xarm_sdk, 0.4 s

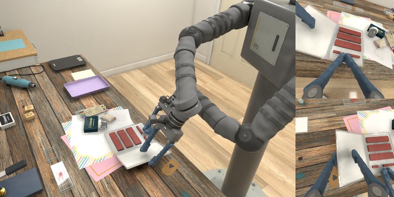R 606 196 816, 53 5 -85, 33 -93 15, 50. L 580 19 779, 72 19 -66, 33 -94 8, 0. Camera 733 801 1496, -16 -81 -56, -98 18 2
right.set_servo_cartesian([605.7, 195.9, 816.1, 170.1, -30.7, 24.4])
right.set_gripper_position(339)
left.set_servo_cartesian([580.3, 19.2, 779.2, 172.7, -48.0, 24.5])
left.set_gripper_position(0)

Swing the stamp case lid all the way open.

right.set_servo_cartesian([602.4, 207.2, 792.3, 168.1, -33.3, 25.9])
left.set_servo_cartesian([580.1, 19.5, 776.6, 172.8, -47.8, 24.5])
